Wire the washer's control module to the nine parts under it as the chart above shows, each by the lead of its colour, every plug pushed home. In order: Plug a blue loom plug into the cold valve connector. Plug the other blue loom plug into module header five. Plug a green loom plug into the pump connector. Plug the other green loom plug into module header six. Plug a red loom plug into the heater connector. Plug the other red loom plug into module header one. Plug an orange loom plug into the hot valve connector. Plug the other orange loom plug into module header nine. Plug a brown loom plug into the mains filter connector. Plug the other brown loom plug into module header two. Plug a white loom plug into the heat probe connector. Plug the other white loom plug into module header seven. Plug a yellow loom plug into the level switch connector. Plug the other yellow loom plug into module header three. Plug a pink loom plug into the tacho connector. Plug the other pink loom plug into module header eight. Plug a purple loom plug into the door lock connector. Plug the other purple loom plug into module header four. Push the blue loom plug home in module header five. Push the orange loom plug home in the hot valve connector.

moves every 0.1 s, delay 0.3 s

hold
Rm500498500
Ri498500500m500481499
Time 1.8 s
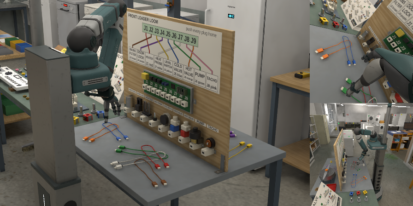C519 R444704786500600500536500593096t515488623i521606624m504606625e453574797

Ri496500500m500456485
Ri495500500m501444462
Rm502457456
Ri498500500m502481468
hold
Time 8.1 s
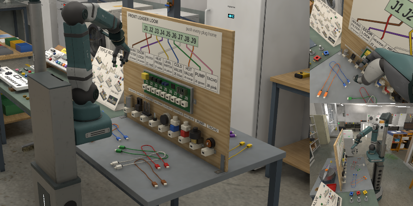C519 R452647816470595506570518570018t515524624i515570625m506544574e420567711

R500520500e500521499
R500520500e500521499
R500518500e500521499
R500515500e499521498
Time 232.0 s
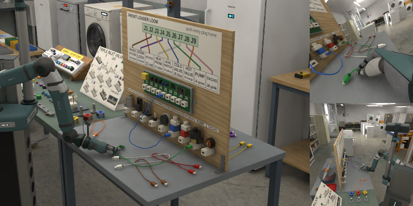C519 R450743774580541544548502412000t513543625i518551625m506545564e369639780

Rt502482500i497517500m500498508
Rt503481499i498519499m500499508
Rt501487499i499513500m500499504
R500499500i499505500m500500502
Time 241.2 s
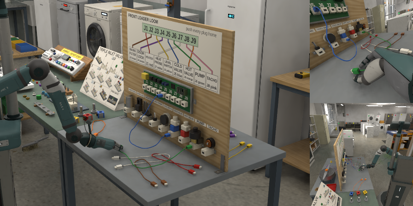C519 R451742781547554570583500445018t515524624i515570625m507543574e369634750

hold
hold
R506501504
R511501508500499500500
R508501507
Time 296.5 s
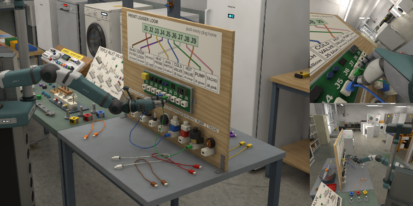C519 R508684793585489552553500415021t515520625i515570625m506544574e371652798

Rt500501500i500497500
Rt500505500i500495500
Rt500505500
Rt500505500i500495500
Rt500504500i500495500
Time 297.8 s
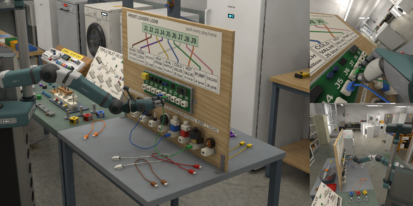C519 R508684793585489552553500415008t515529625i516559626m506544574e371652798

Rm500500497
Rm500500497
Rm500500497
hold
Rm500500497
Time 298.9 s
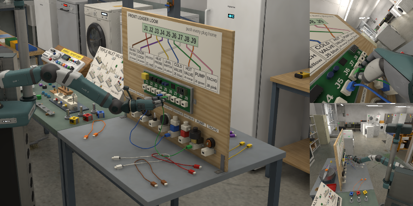C519 R508684793585489552553500415004t515532624i516557625m507544566e371652798

hold
R499499500
R499499501
R500499502
R501499503
R502499504
R503500504500499500500
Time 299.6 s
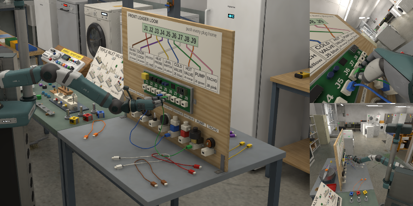C519 R508684794585490552553500415004t515532624i516557625m507544563e371651798

R504500505
R504500505
R505500506
R505500507
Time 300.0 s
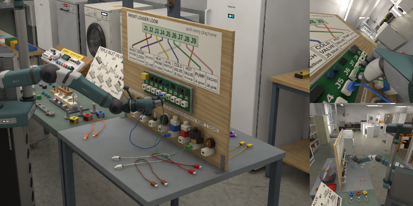C519 R508684794584489552553500415004t515532624i516557625m507544563e371652798

R505500506
hold
hold
R506500507t507543476i510459472m500501499
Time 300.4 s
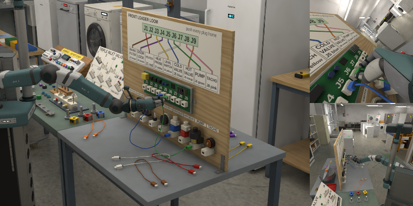C519 R509683794584489553553500415004t515532624i516557625m507544563e371653799

R507499507t507544475
Ri510458472
hold
Rt507544475
hold
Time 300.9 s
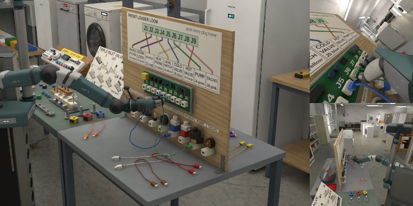C519 R509683794584489553553501415004t514532624i516558625m507545563e372653799

Rt507545473i510456469
Rt508547472i511455468
R508499507i511455467
Ri511454467
R508499507
hold
hold
R509499507t508547470i511453466
R510499508
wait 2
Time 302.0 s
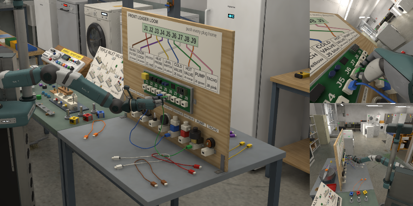C519 R509683795584489553553501415003t514533623i516559625m507545563e372653799

R509499506
Ri512451465
hold
R510499506
R511499507
hold
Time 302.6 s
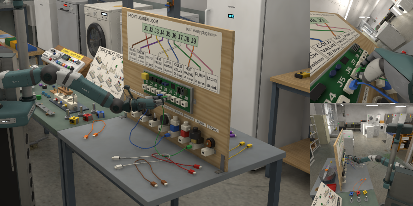C519 R509683795584489553554501416003t514535623i516560625m507545563e372654799

hold
hold
R506499504t508542476i510455471
R504499502t507537481i509460477
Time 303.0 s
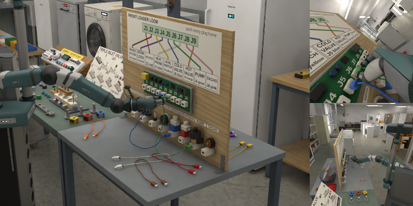C519 R510683796584489553554501416003t513535623i516560625m507545562e372654799

R502499501t505531487i507465483m500500499
R500499500t505527489i506469486
Rt504520493i504477491m500500502
Rt502507498i501494497m500499504
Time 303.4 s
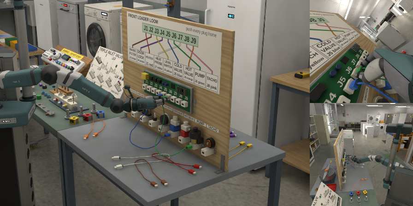C519 R510683795584490553554501416003t514534623i516560625m507545562e372653799

Rt501496500i498505499m500498507
Rt500495501i498507500m500499510
Rt501495501i498506500m499500510
Rt501495501m499501508
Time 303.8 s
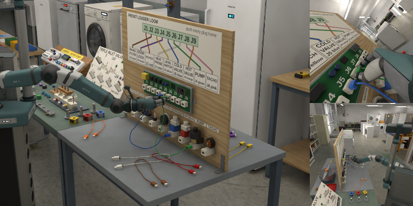C519 R510683795584490553553501415005t515533624i518560626m507545564e372653799

Rt501495501i499500500
Rt502495501i500499500m500501504
Rt502494501
hold
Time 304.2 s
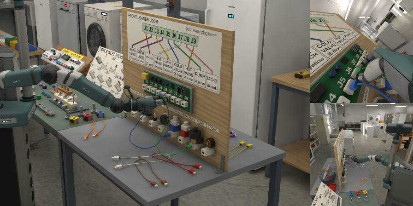C519 R510683795584489553553500415010t514530624i515567626m506543574e372653799

hold
R494500497500501500500t501494501
R488501493t502489500i500504500m500502502
R486501492500501500500t501491500
R488502492500501500500t499498500m500500499
R493501495m500500498
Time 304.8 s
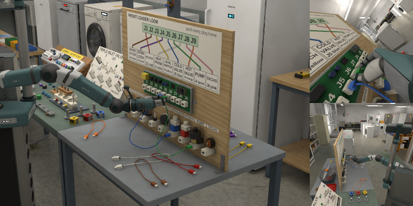C519 R508683794584490553553500415014t516526625i515566626m506543576e371652799

R497500499t499503500
Rm500499498
hold
hold
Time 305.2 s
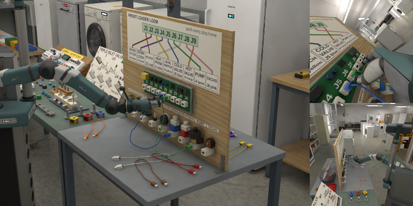C519 R504684791585490551552500414021t515521625i515570626m506544576e370647797

hold
R492500495496501505500
R483499488491502511500
R474498483487503516500
R469498480484502521500
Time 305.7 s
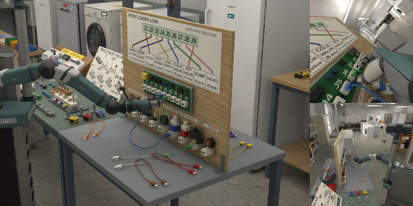C519 R504684791585491551552500414019t516523625i515570626m506544574e370646797

R467499479483501523500
R465499480483499524500
R465500481483498525500
R466500481484496525500
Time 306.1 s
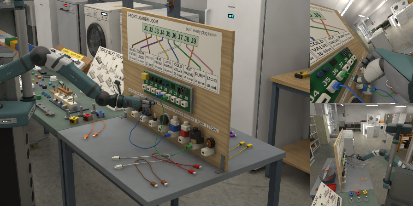C519 R492685784585523547549496413019t516523625i515570626m506544574e362630795

R467500481485494525500
R466500483486493525500
R466500483488491526500
R466501484489490526500
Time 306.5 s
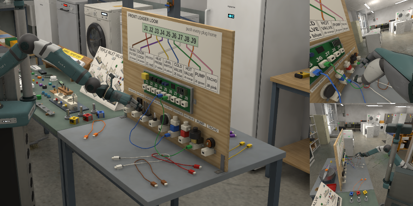C519 R478686776571558541553494416019t516523625i515570626m506544574e350614793

R466502485490488525500
R468502486492488524500
R474501489495489520500
R481501492497492515500
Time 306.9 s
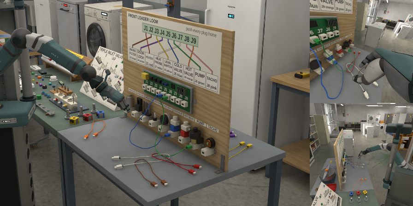C519 R462688769538586534565502424019t516523625i515570626m506544574e343608792

R490501496499495508500
hold
R500500499500500500500
R500500499
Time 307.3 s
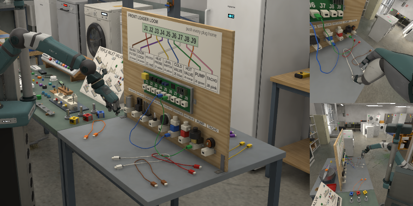C519 R449689764507595531573516434019t516523625i515570626m506544574e342607790

hold
B503500502
B509500504
B515500507
B521500510
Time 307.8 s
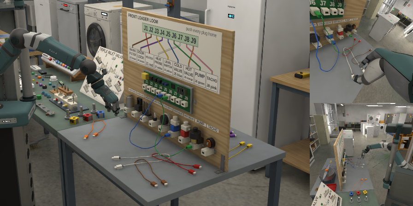C519 R448689764504595530574518435019t516523625i515570626m506544574e342607789

B527500514
B533501517
B539501519
B544501520
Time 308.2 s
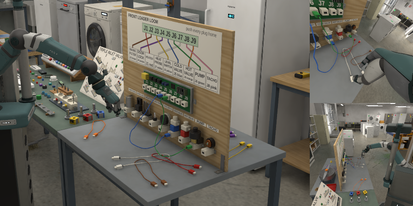C519 R450689761503595530576518437019t516523625i515570626m506544574e343607784

R500500500 B549501522
B553501526
B557501528
B561502531
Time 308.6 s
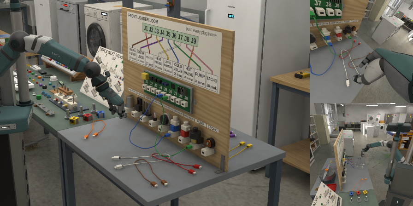C519 R455689753501595530579518442019t516523625i515570626m506544574e346607771

B564502532
B567502532
R500500500 B570502533
B572502536
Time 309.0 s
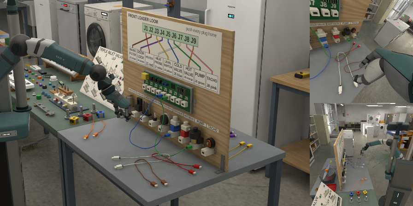C519 R461689744499595531584518448019t516523625i515570626m506544574e352607752

B572503536
B573503536
B573503535
B574502534
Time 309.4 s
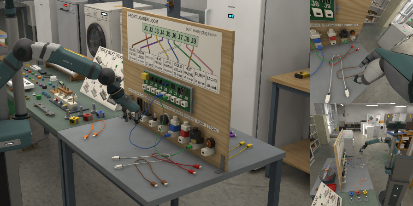C519 R471689732496595530588518457019t516523625i515570626m506544574e362607729

B572502534
B571503535
B569503535
B566502531
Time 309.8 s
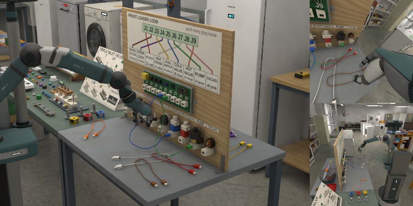C519 R484689722493595530593518467019t516523625i515570626m506544574e375607706

B562502529
B559502529
B556502527
B551502524
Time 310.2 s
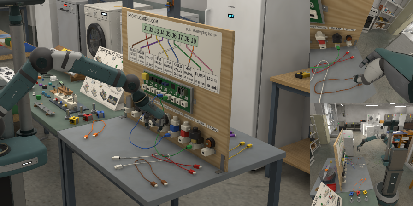C519 R498689711489595529596518478019t516523625i515570626m506544574e390607686

B547501522
B542501519
B536501517
R500499499 B530501515
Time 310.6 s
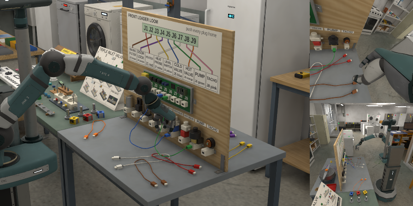C519 R508689706487595528597518486019t516523625i515570626m506544574e404607671

B524501511
B519501508
B513501505
B506501503
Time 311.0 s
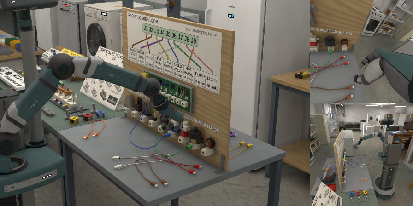C519 R514689702485595527598518490019t516523625i515570626m506544574e413607661

R499500501
hold
hold
hold
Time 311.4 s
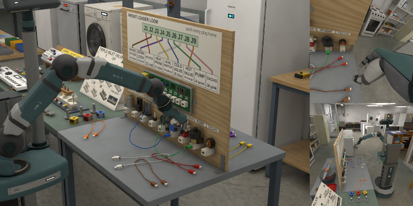C519 R518689700485595527598518492019t516523625i515570626m506544574e417607657

hold
hold
hold
hold
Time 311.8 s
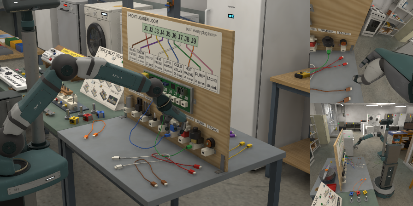C519 R517689701485595527598518492019t516523625i515570626m506544574e417607658

R502506504498495498500 B500500500
R505513510495488496500
R507520516492482494500
R508524519491478492500
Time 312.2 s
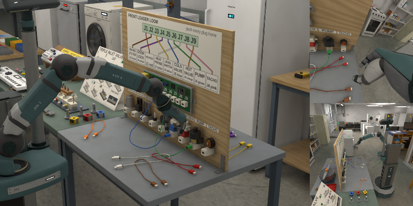C519 R517689701485595526598517493019t516523625i515570626m506544574e417607658

R509526520490477490500
R509527520490476490500
R509527521489477490500
R509528521489477490500
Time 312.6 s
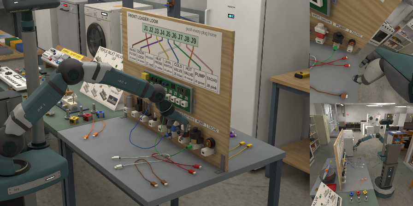C519 R521698707490599510598508520019t516523625i515570626m506544574e421612661

R508528520489477489500
R507526519489479489500
R505521516491483491500
R504515512494487494500
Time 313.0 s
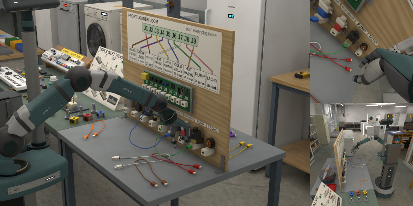C519 R526710715504600492585501552019t516523625i515570626m506544574e427621667

R502508506497493497500
R500502502499498499500
R499500500
hold
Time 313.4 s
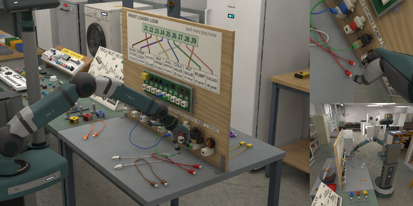C519 R529719721518597482571500570019t516523625i515570626m506544574e430628672

R501502500
R505511500
R510522500500500499500
R515531501
R516536501
